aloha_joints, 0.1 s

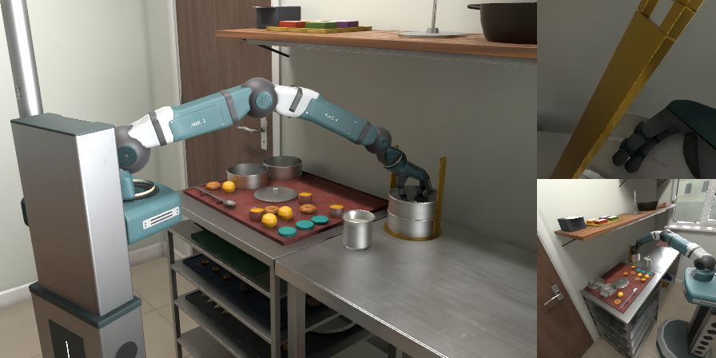R joints 37 66 52 20 18, 704 -458 88, 19 8 -98, 62 -78 5, 22, tips 15 29 124, 21 63 125, 4 68 125. Torso joints 732. Base. Camera -692 -980 636, 76 57 -32, 59 -80 -2
[0.650, 1.157, 0.909, 0.350, 0.309, 0.22, 0.015, 0.029, 0.124, 0.021, 0.063, 0.125, 0.004, 0.068, 0.125, 0.732, 0.000, 0.000, 0.000]

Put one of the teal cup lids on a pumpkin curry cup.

[0.649, 1.112, 0.912, 0.391, 0.309, 0.18, 0.015, 0.030, 0.124, 0.021, 0.063, 0.125, 0.004, 0.064, 0.125, 0.732, 0.000, 0.000, 0.000]
